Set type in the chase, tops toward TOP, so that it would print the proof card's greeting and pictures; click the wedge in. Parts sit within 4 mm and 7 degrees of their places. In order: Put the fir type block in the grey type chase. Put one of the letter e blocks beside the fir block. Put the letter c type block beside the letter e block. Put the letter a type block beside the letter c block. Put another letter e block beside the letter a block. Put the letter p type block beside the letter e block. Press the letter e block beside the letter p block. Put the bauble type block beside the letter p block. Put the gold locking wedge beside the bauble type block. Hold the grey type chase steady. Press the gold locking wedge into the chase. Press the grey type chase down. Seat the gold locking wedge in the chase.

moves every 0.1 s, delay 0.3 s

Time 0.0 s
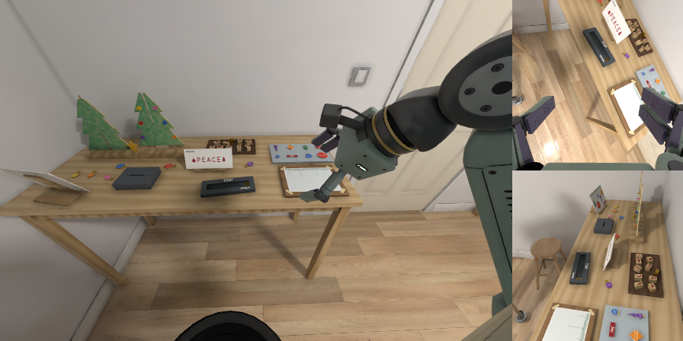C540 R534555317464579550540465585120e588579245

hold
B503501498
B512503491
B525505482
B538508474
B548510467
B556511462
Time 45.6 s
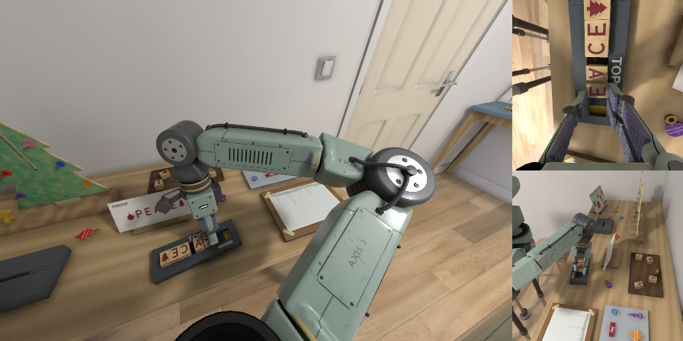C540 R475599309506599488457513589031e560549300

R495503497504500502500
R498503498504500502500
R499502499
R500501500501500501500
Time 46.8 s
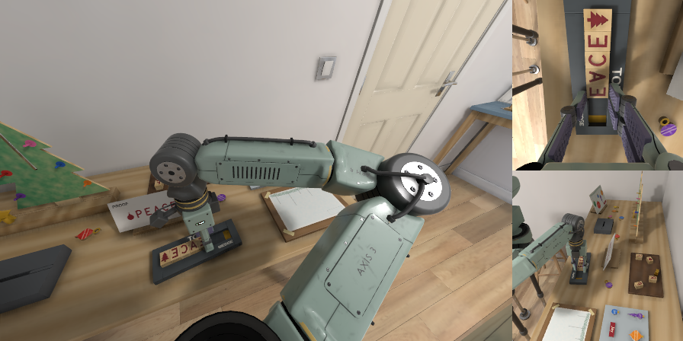C540 R472601307500600500456500590038e562549298

R500491500
R500479500
R500463500
R499450503501500500500
R497447512507498502500
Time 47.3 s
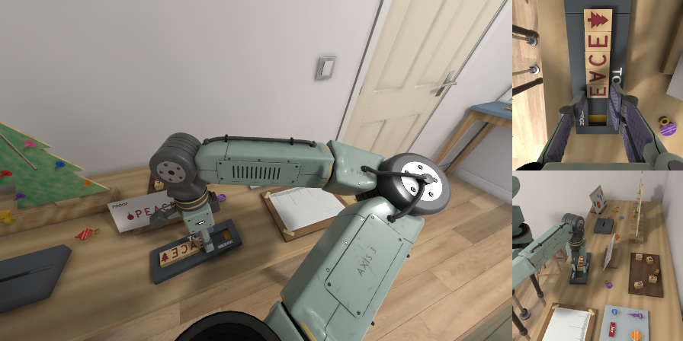C540 R472599307500600500456500590038e562548297

R496453524514497505500
R494469541522495507500e503497494
R492486555527493507500e506507497
R491497563524493504500e504512504
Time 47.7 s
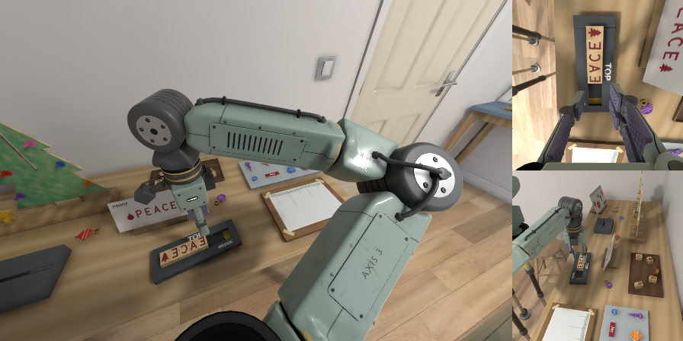C539 R472579310497600507455493589038e560541295

R491499564518493502500e497511510
R491500565513492499500e491508515
R491503563507492497500e485506519
R491510563497493494500e475505527
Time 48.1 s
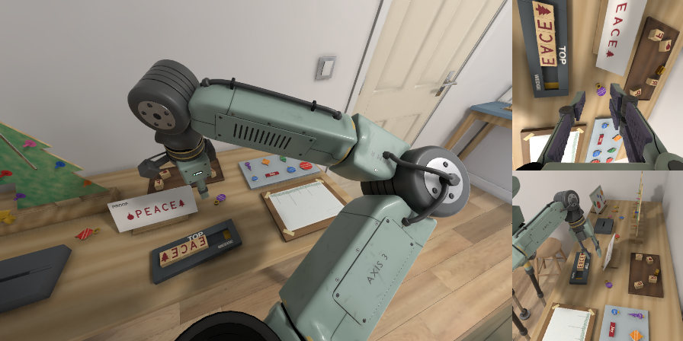C539 R469573333488592538449462577038e561544297

R492518562489493492500e465505534
R492530557480493491500e457509538
R494538549475494491500
R495540536477495492500
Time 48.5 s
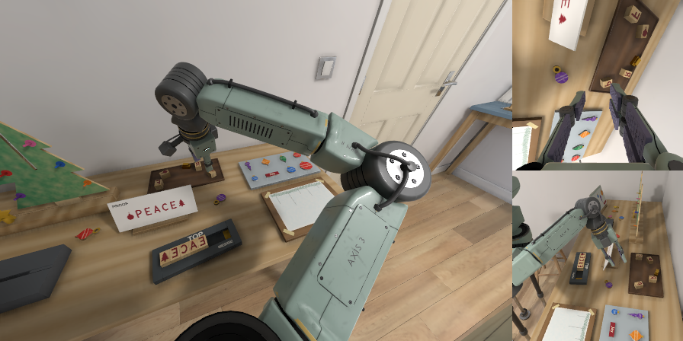C539 R465575359489592538438464570038e551547308

R497537523483496494500
R499527512491498497500
R500516505
hold
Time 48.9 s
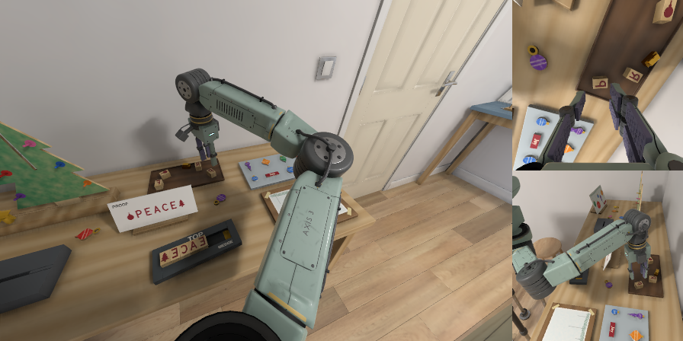C540 R463590377498600505430495571038e532554322

R500502500
hold
hold
R500506500
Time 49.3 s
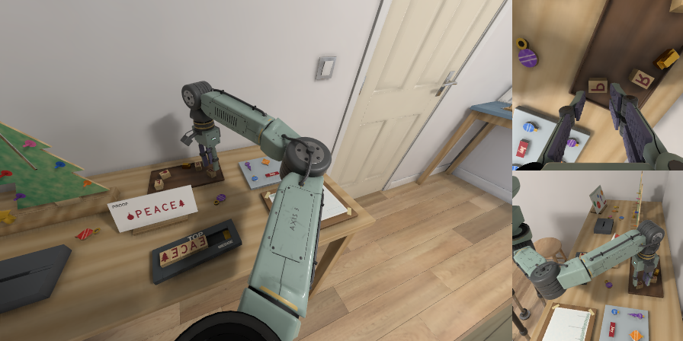C539 R463596380500600500429500571038e531556323

R500512500e502502500
R500514500
R500510500500500500490
R500506500
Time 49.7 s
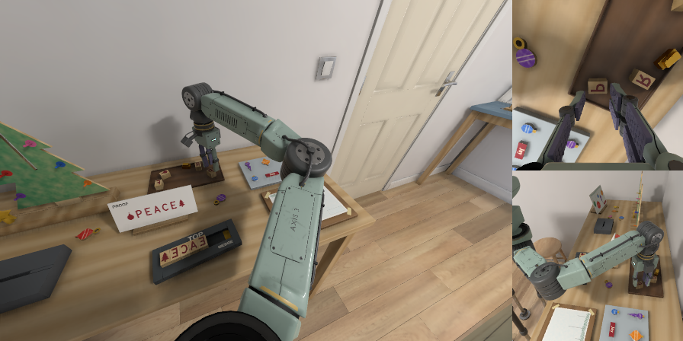C540 R463598380500600500429500571038e531557323

R500504500
hold
hold
hold
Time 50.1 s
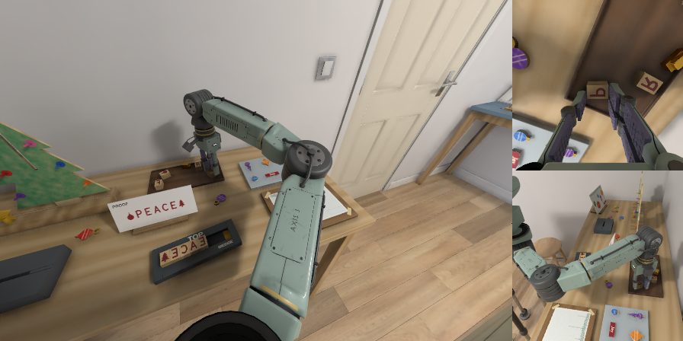C540 R463601380500600500429500571031e532558324

R500501500500500499496
hold
hold
R500494500
R500484500
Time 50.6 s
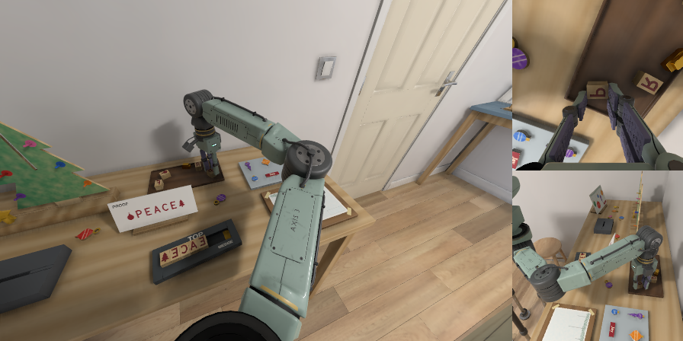C539 R463601380500600500429500571031e532558324

R500469500
R501457497502500501500e496478495
R503455487508501502500e513475486
R506461475514504504500e531478477
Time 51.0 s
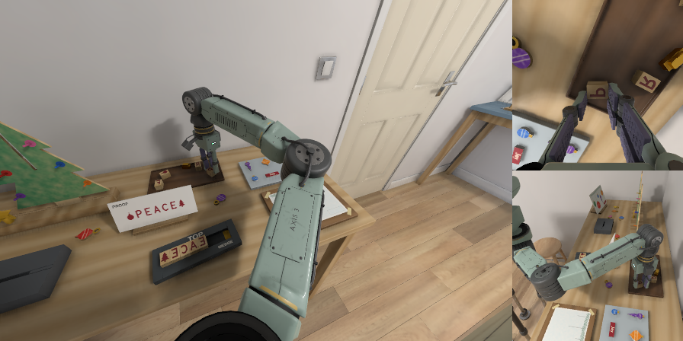C540 R463597380501600500429500571031e530555323

R509475458517506505500e547487469
R512489444517508506500e553493463
R514498433510509505500e547495463
R515501428501509503500e535495468
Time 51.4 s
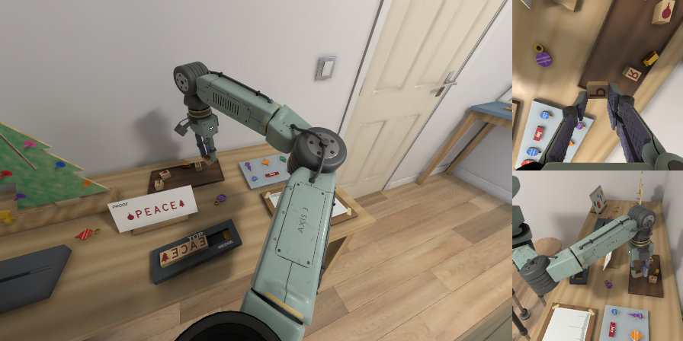C539 R465579372497599515432487572031e541546314

R515503428492510500500e523495476
R516507427485510498500e515494481
R516516430478510495500e508496489
R515525434473510493500e503500496
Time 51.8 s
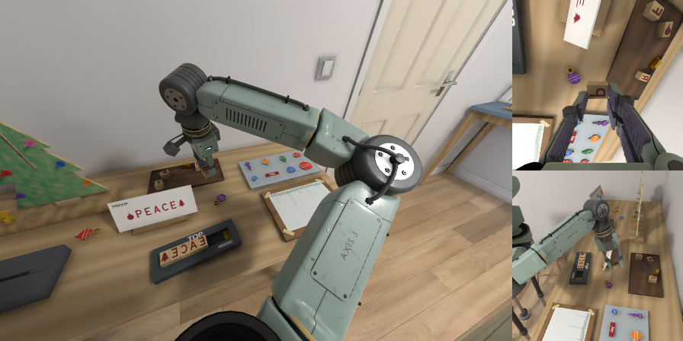C540 R470578344495596528443474578031e557544300

R511530451475508493500
R507529469482505494500
R503521486490502497500
R500512495
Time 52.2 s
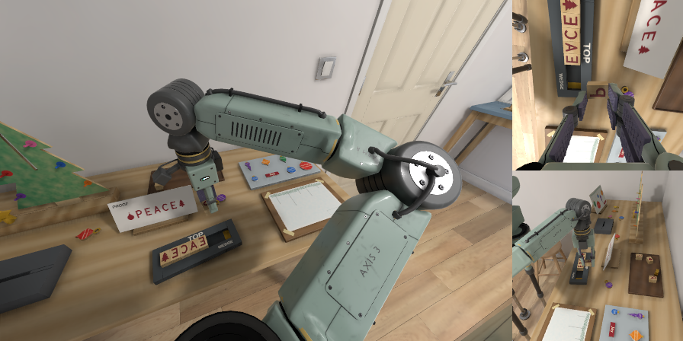C539 R476586316504600498454503589031e560543297

hold
R500501500
hold
hold
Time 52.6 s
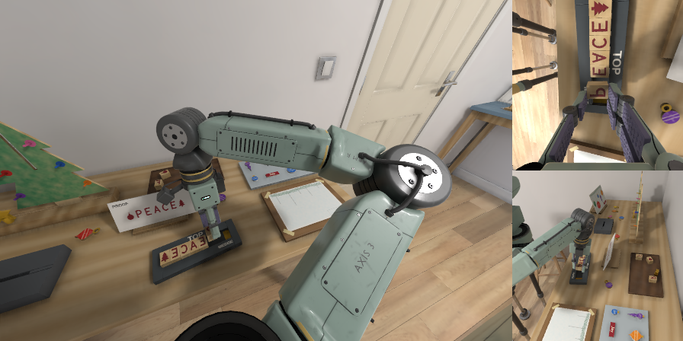C540 R477594310507599485457516589031e560546298

R498498499
R495497498
R490499495
R486502493
R488502494
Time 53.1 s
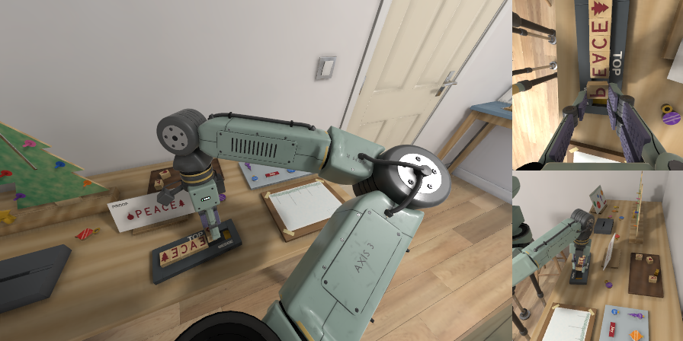C540 R477593310507599486457516589031e559545299

R492501496
hold
hold
hold
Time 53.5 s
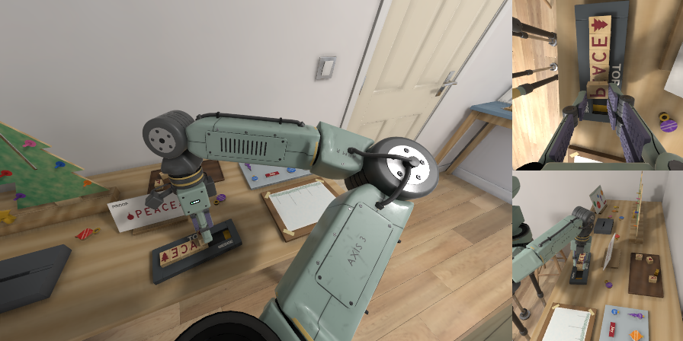C540 R472594307507599486457516589031e556543301

R506501503
R511501506
R514501507
R513501506
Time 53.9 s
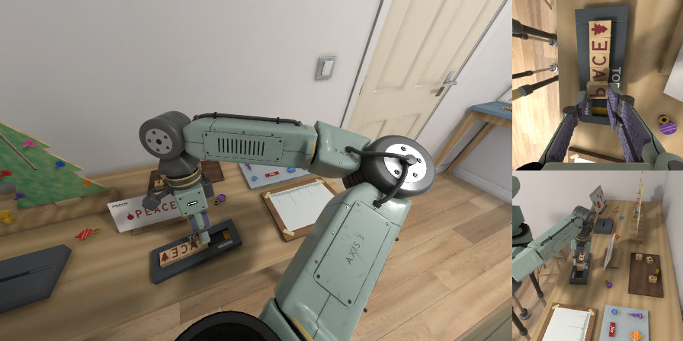C540 R472594307507599486457516589031e557544301

R508504504
R502508502
R499510501
R499509500
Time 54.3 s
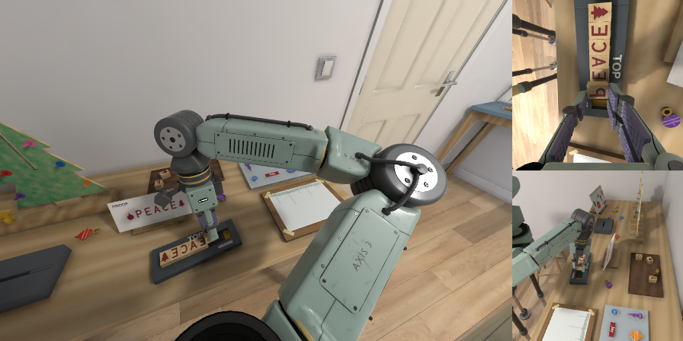C540 R477594310507599485457516589031e560547299

R500506500
R500503501501500501500
R499503499506500503500
R499505496511500505500
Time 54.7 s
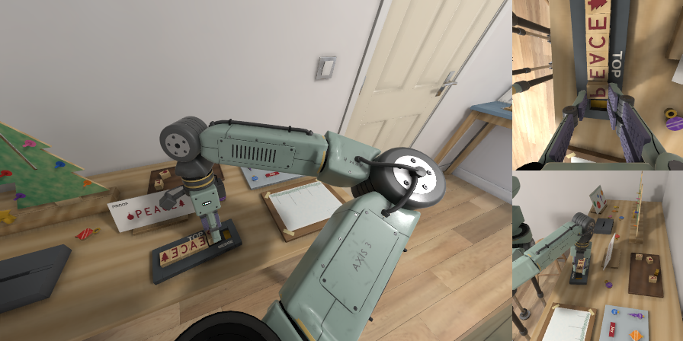C540 R477598310507599486457516589031e560548299

R500506496510500505500
R500505498506500504500
R500503499503500502500
hold
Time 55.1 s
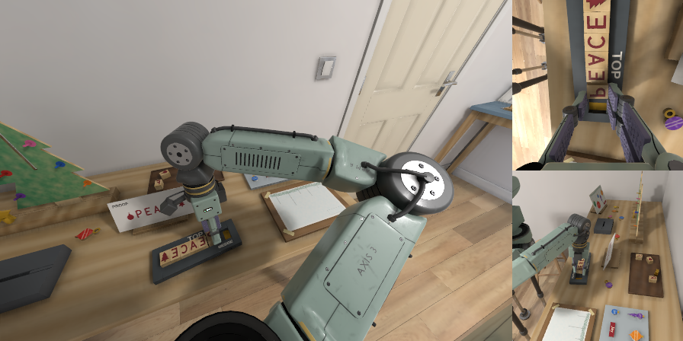C539 R477600309502600496456505590031e564549295

hold
R500501500500500500510
R500501500500500500507
hold
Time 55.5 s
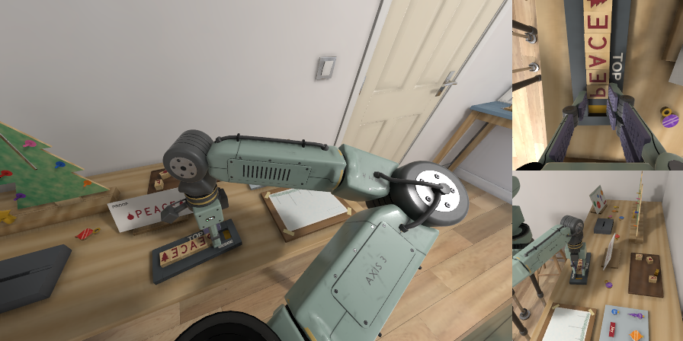C539 R477601309500600500456500590031e566550294

hold
hold
hold
R500490500
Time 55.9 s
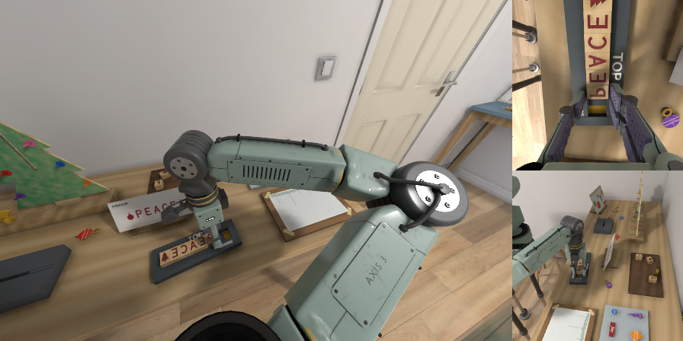C540 R477601309500600500456500590038e566550294

R500478500
R500460500e495481495
R498446502501498500500e492476495
R491443510507493502500
R482449520514485503500
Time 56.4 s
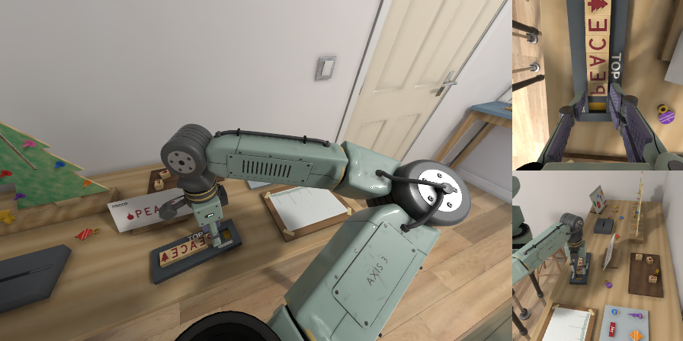C540 R477595309500600500456500590038e565546293

R471469533522476504500
R461485544528468505500
R456496549526465502500e482512526
R454499551522464497500e476509528
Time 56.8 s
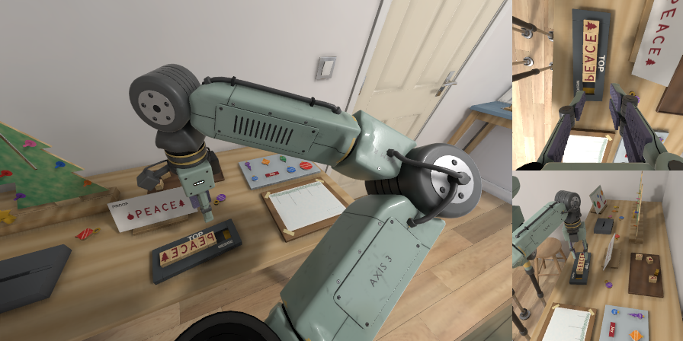C539 R472572315495599514443486581038e559540296

R453500551517464492500e469507530
R452501551513464489500e463507531
R452502552512464488500e460506529
R454505550510465487500e459505526
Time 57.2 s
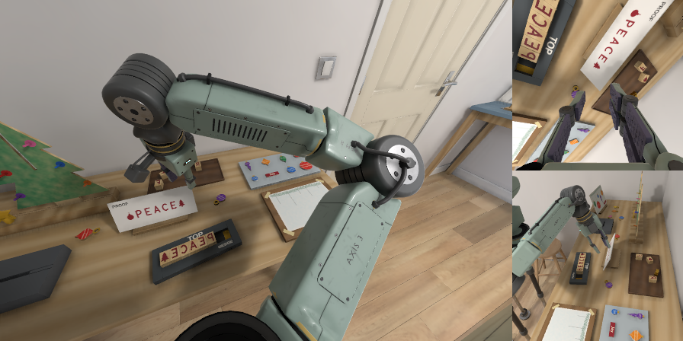C539 R454570335481590540413466535038e549545308

R453514551504464484500e449506527
R455524549496465481500
R461531542489469480500
R469534533485474482500
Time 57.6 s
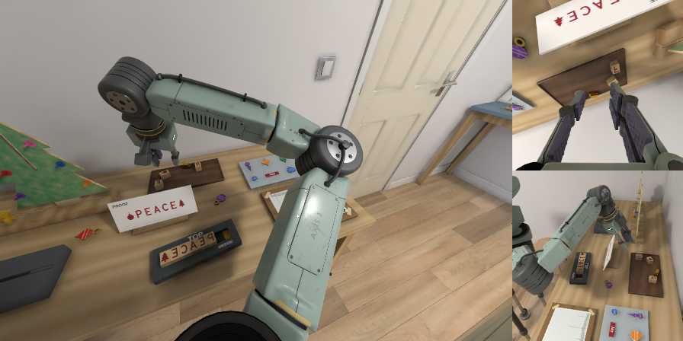C539 R435572356477588541403483483038e530547320

R475534527483478484500
R480536521485482487500
R486534514489488490500
R494524507494494495500
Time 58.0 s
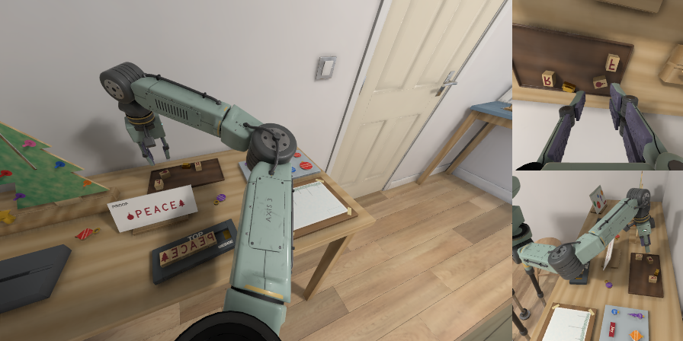C539 R420584373490598515416500445038e501552329

R498513503
hold
R500501500
hold
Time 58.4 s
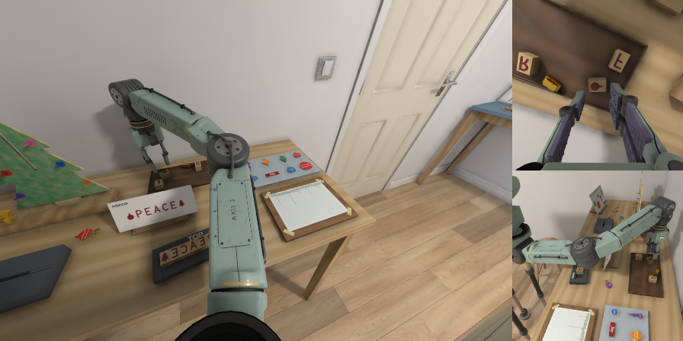C540 R415595378500600499426499433038e488557330

hold
R500506500e500499501
R500512500e503502501
R500513500
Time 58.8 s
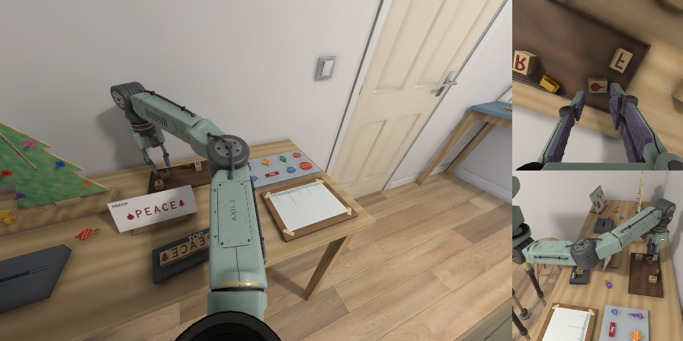C540 R415596378500600500426500433038e488558330

R500511500500500500490
R500507500
R500504500
hold
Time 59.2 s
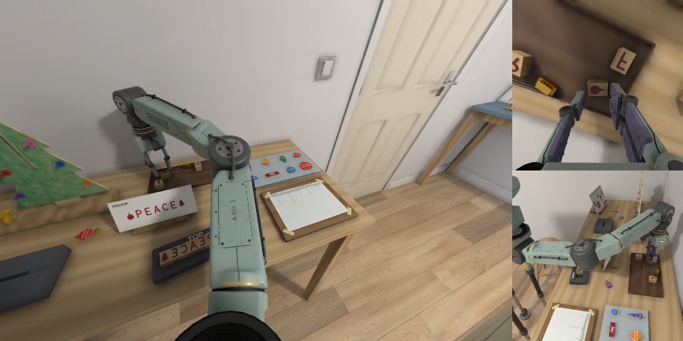C540 R415600378500600500426500433038e489559330

hold
hold
R500501500500500500496
hold
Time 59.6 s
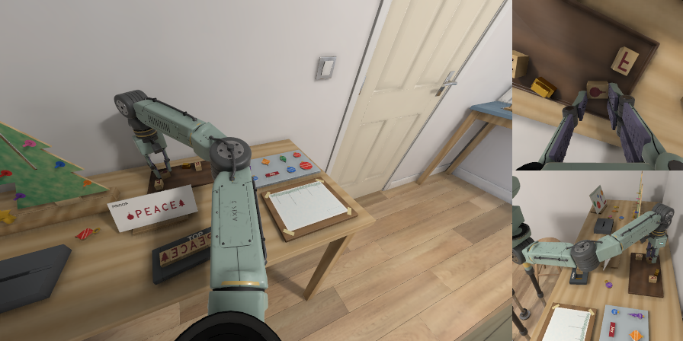C539 R415601378500600500426500433031e489559331

hold
R500491500
R500478500
R501458500
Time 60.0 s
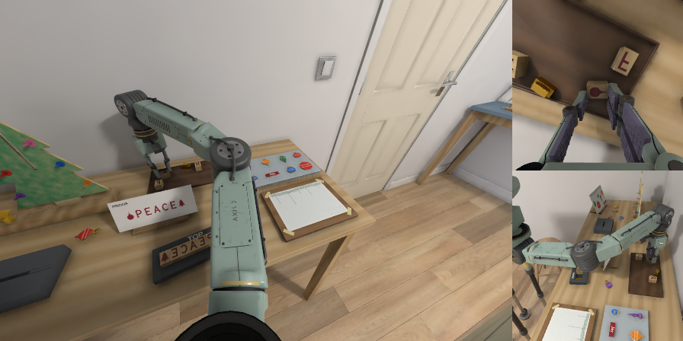C539 R415601378500600500426500433031e489559331

R502444498502501501500e492471491
R508441492508507505500e519467491
R516448485514514510500
R524467479516519513500
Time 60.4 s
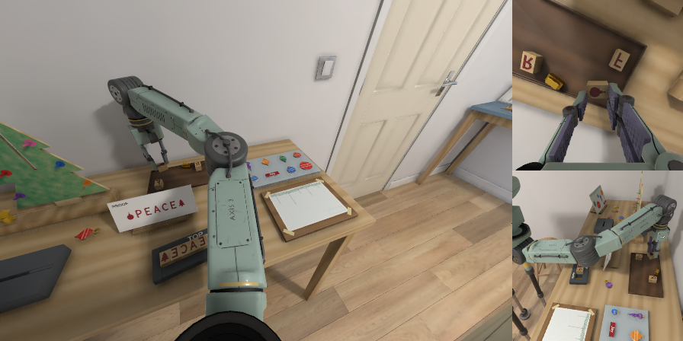C540 R415586378499600501425500434031e487552328

R528486475515521515500
R530498473513522516500e572499487
R537500465508527516500e570498480
R545500457502533516500e564498475
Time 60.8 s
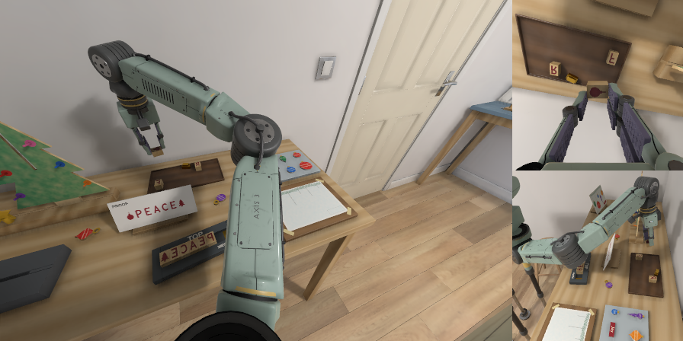C539 R424570370486596525411499454031e511544325

R550501453496536514500e556498473
R550501453490536511500e545497473
R550502453487536509500e540494471
R550503453486536507500e536494469
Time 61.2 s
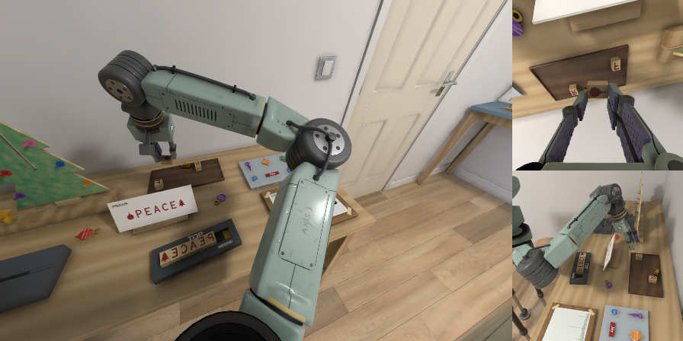C539 R441570353480590540402480496031e538543315

R552510451483538503500e532494469
R551519451477539499500e527495471
R548531453472537494500e521497476
R544540457469534491500e517501481
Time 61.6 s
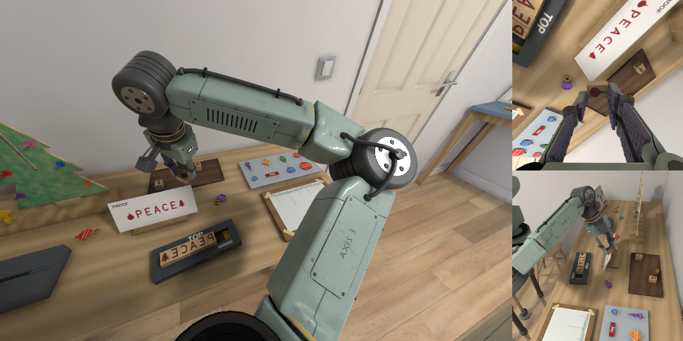C539 R462572333489595531417474550031e554541301

R533541467474526491500
R521536479483517494500
R510525489491508497500
R504513496497503499500
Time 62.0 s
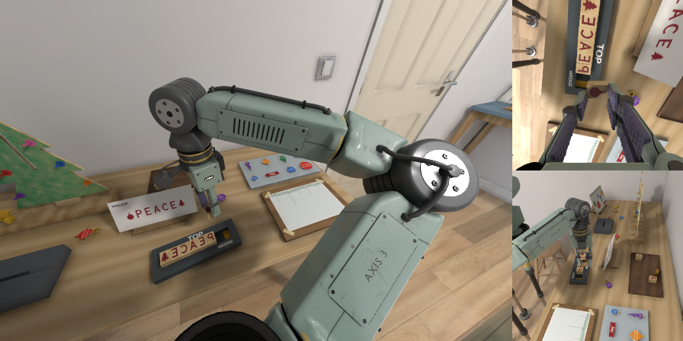C540 R480586315505600494450508586031e562541293

R501505499
hold
hold
R499505501
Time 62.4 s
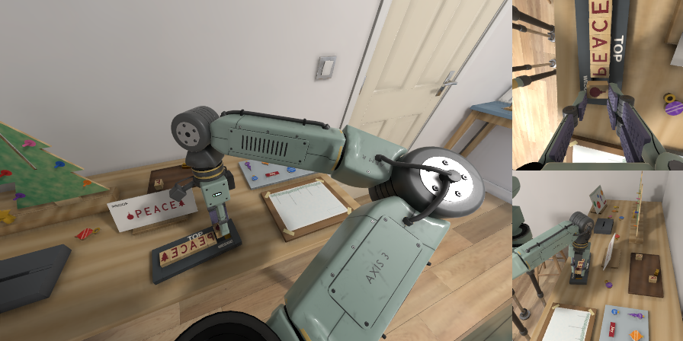C540 R483594312507599486457516589031e564543293

R499509501
R499511500
R500509500
R500506501
R499503501501500500500
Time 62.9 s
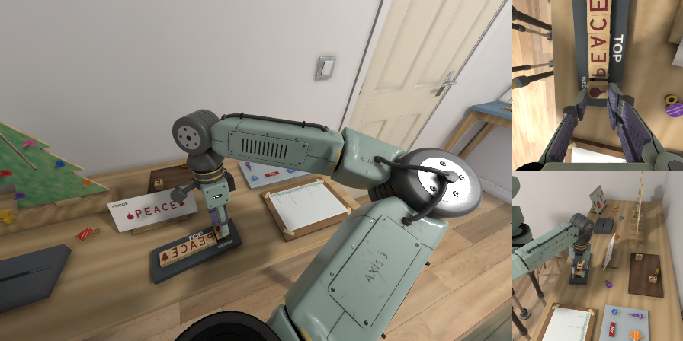C540 R482596313507599486457516589031e564545293

R499504498506500503500
R499505496511500506500
R500506497510500505500
R500505498506500503500
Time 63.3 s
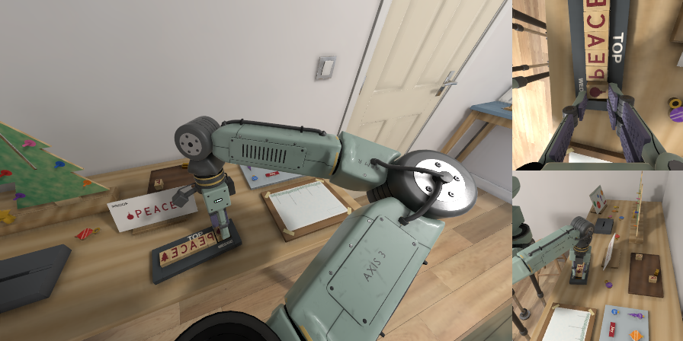C540 R482598313507599487457515589031e565546292

R499503499
hold
hold
R500501500500500500510
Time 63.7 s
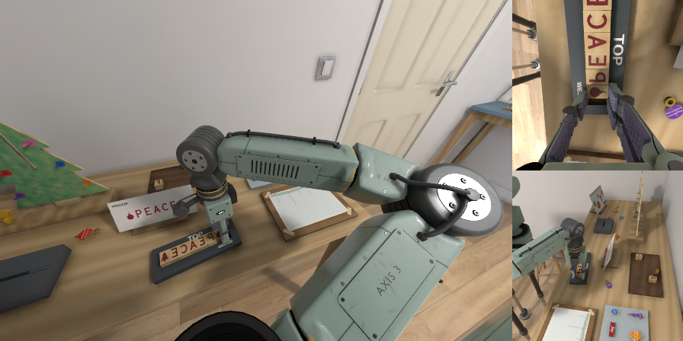C540 R482601311500600500456500590031e569548288

R500501500500500500507
hold
hold
hold
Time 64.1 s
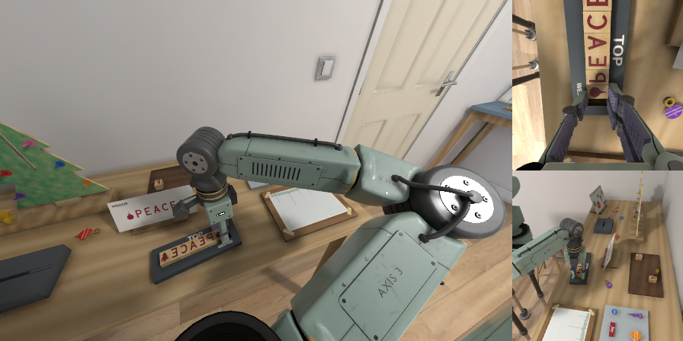C540 R482601311500600500456500590036e569548288

hold
R500490500
R500478500
R500460500
R499447502502499500500
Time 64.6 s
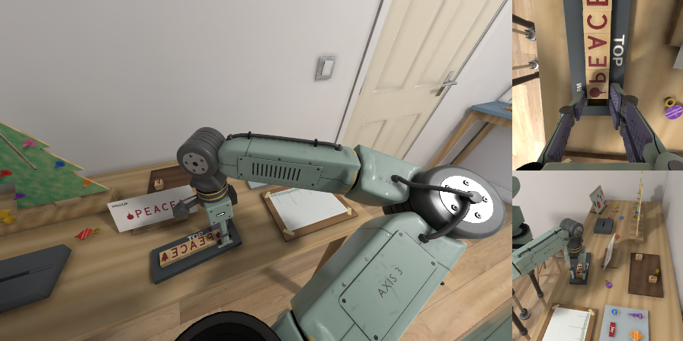C540 R482599311500600500456500590038e569547288

R493442511508495502500
R486449522514491503500e488488509
R476467538522485504500e487503521
R468486550528481504500e488514527
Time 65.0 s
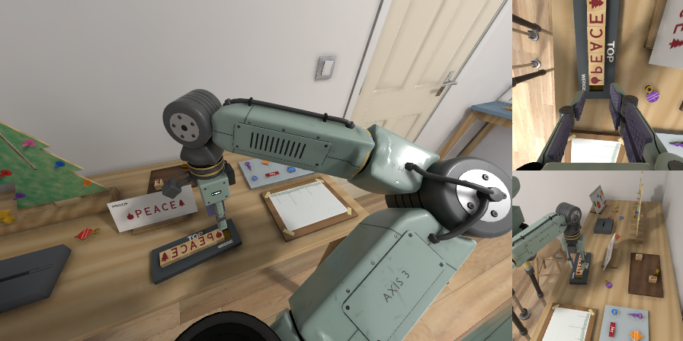C539 R481579313499600505454495589038e566541287

R464497557526478502500e485515529
R463499558520478499500e481510528
R462500559514477497500e475507529
R462501558510478494500e470505530
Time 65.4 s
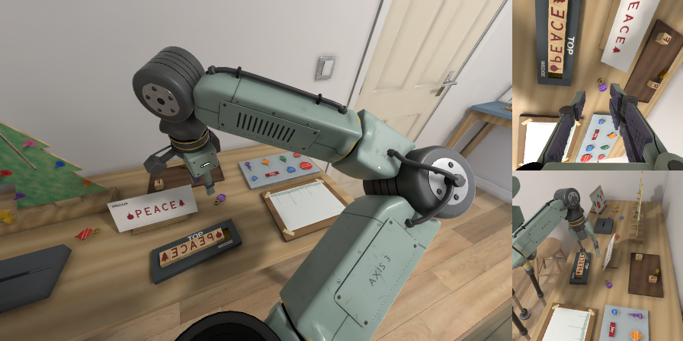C540 R469570332489593536435466568038e560544297

R462502558508478493500e466503530
R462505558506478491500e462503529
R463514558499478489500e453506532
R464524555491479487500e442509533
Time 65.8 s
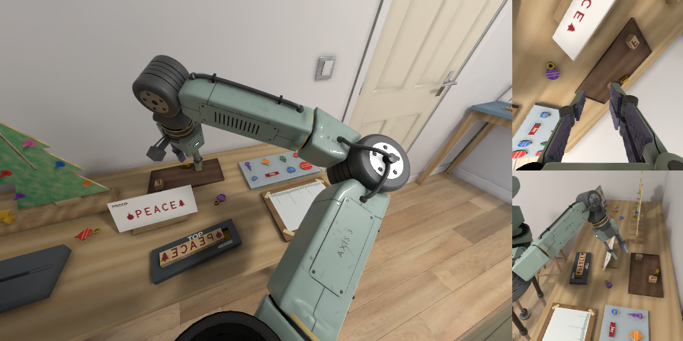C540 R454571357483588545415464538038e548545310

R469531547485481486500e436512531
R476533537482484487500e435513525
R480533530481487488500e432509518
R484534524483489490500e439510511
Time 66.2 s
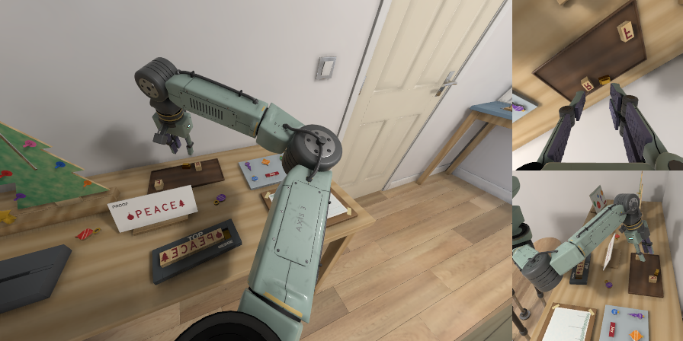C540 R440579379488595528402483513038e524549323

R488533517487492493500
R495524509493496496500
R498514503
R500505500
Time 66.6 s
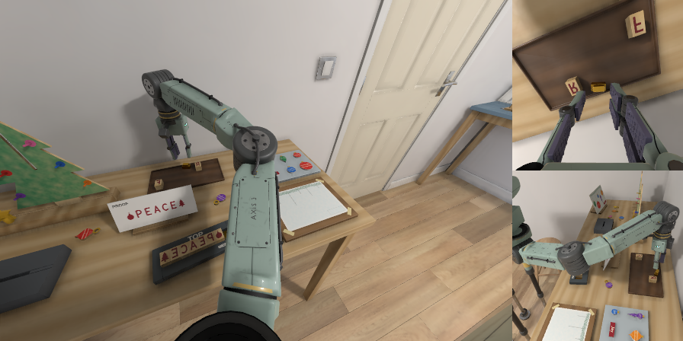C540 R433592389498600502400498499038e499553329

hold
hold
hold
R501504499
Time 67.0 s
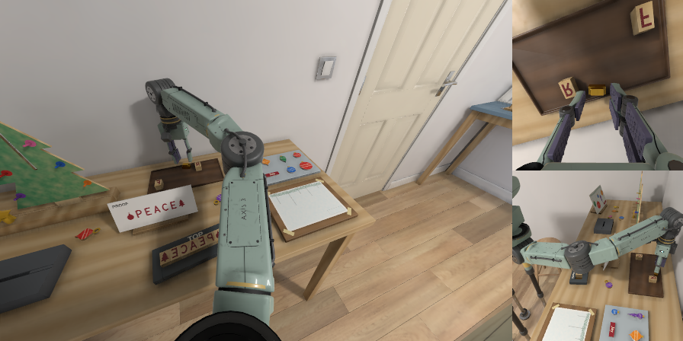C539 R433596390500600500400500498038e497556330

R501507498
R501510498
R500510499
R499510500
R500510500
